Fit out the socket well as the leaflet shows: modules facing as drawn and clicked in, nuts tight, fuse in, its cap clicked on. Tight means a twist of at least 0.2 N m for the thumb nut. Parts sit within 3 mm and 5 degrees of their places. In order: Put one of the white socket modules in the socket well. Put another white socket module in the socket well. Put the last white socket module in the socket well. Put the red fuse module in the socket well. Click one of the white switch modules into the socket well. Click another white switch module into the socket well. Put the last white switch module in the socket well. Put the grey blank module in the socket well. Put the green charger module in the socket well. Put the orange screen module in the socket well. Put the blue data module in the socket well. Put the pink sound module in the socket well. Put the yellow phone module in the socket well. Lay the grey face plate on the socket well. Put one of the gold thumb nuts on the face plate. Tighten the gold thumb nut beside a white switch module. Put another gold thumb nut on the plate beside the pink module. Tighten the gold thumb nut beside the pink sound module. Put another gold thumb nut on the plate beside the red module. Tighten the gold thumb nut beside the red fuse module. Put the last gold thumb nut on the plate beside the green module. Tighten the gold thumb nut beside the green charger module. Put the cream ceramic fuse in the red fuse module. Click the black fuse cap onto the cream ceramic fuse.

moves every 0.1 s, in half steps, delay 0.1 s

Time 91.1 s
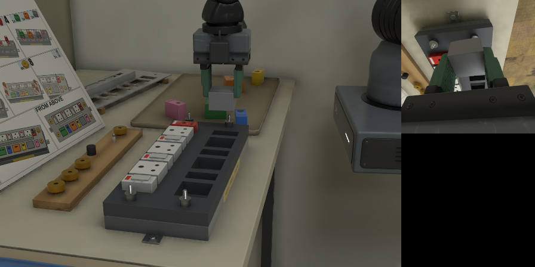C521 R510567481500600500598500482044e574465504

R491518415498508500500
R493530444
R496532472
R499526488
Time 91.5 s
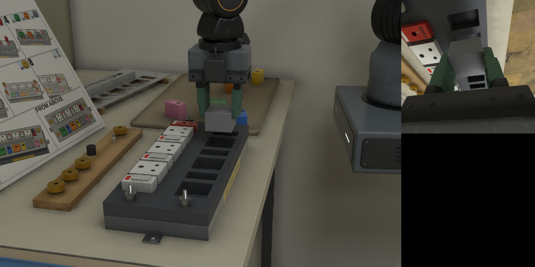C521 R509571465500600500597500477044e569469496

R500516496
R500506500
hold
hold
R500502500
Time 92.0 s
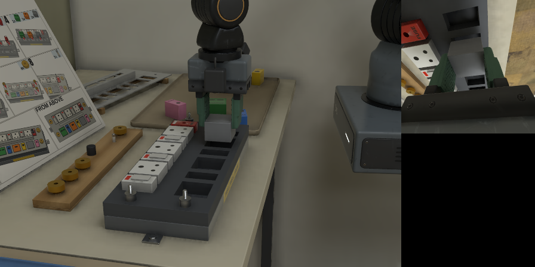C521 R509574465500600500597500477044e567470494

R500506500
R500510500
R500512500
R500510500
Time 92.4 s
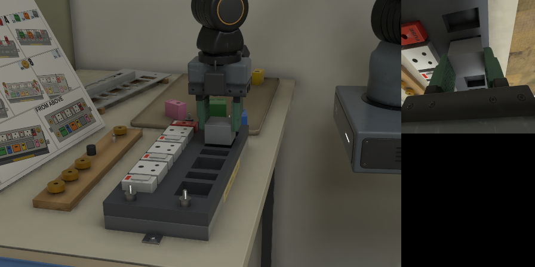C521 R509575465500600500597500477044e566471494

R500510500
R500510500
R500510502
R500510502
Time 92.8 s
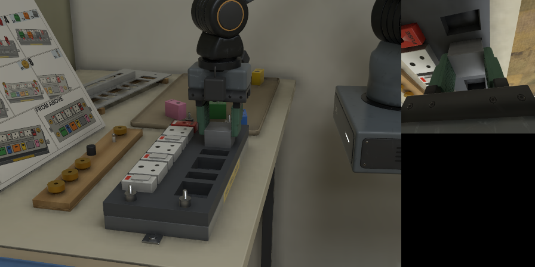C521 R509578465500600500597500477044e565472493

R500512500
R500514500
R500514500
R500512502
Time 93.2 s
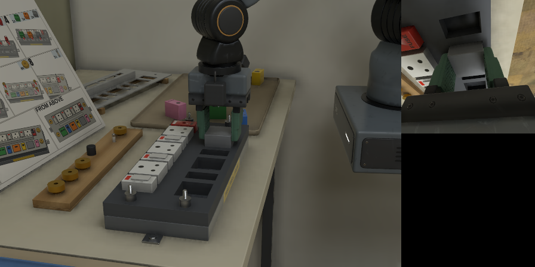C521 R509580465500600500597500477044e564472493

R500514502
R500518500
R500520500
R500520500
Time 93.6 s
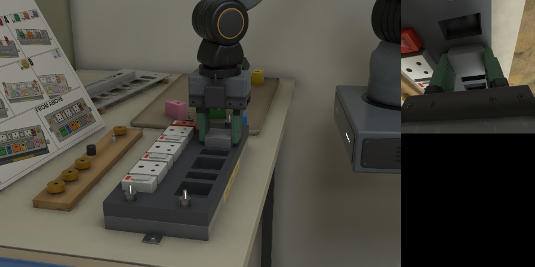C521 R509581465500600500597500477044e564473493

R500512502
R500508502
R500504502
R500498502
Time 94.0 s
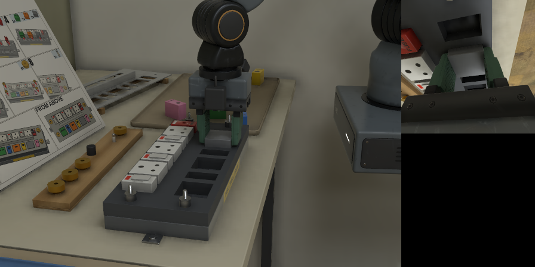C521 R509581465500600500597500477044e563473492

hold
hold
R500498500500500500512
hold
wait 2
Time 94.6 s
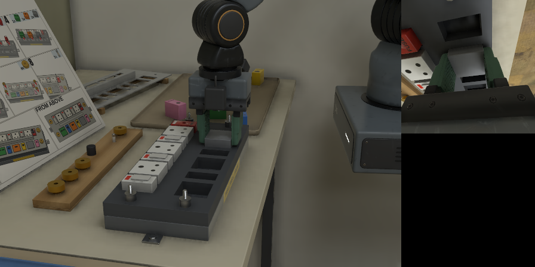C521 R509581465500600500597500477044e564473493

hold
hold
R500490502
R500468502
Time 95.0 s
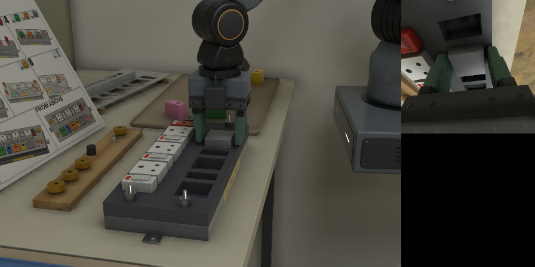C521 R509581465500600500597500477056e564473493

R501454520500496500500
R501456556500486500500
R501470586500466500500
R500486594500440500500
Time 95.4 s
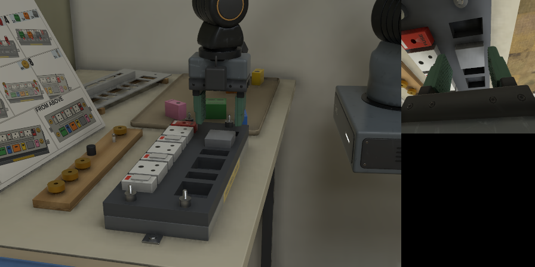C521 R509573470500600500598500482056e568469497

R500498592500420500500
R501502590500412500500
R501500588502412500500
R501500586502414500500
